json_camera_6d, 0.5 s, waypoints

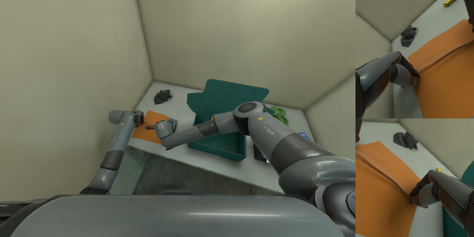R -54 75 767, 0 58 81, 30 -77 56, 0, tips 16 36 125, 24 51 125, 6 50 125, -13 48 121. L -246 27 801, 1 57 82, -29 78 -55, 0, tips 16 -38 125, 24 -49 125, 6 -50 126, -13 -48 121. Base. Head 0 54. Camera 684, 0 -58 -81
{"right": {"position": [-0.054, 0.075, 0.767], "rotation": [-0.954, -0.246, 0.173, 0.301, -0.775, 0.556], "gripper": 0.000, "thumb": [0.016, 0.036, 0.125], "index": [0.024, 0.051, 0.125], "middle": [0.006, 0.050, 0.125], "ring": [-0.013, 0.048, 0.121]}, "left": {"position": [-0.246, 0.027, 0.801], "rotation": [0.957, 0.234, -0.173, -0.291, 0.785, -0.547], "gripper": 0.000, "thumb": [0.016, -0.038, 0.125], "index": [0.024, -0.049, 0.125], "middle": [0.006, -0.050, 0.126], "ring": [-0.013, -0.048, 0.121]}, "base": [0.000, 0.000, 0.000], "head": [0.001, 0.949]}

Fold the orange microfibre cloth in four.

{"right": {"position": [-0.053, 0.076, 0.769], "rotation": [-0.953, -0.249, 0.171, 0.302, -0.774, 0.556], "gripper": 0.000, "thumb": [0.022, 0.074, 0.105], "index": [0.022, 0.029, 0.114], "middle": [0.006, 0.038, 0.119], "ring": [-0.012, 0.048, 0.121]}, "left": {"position": [-0.247, 0.029, 0.804], "rotation": [0.955, 0.234, -0.180, -0.295, 0.785, -0.545], "gripper": 0.000, "thumb": [0.022, -0.077, 0.105], "index": [0.022, -0.029, 0.115], "middle": [0.006, -0.037, 0.119], "ring": [-0.013, -0.048, 0.121]}, "base": [0.000, 0.000, -0.001], "head": [-0.003, 0.945]}
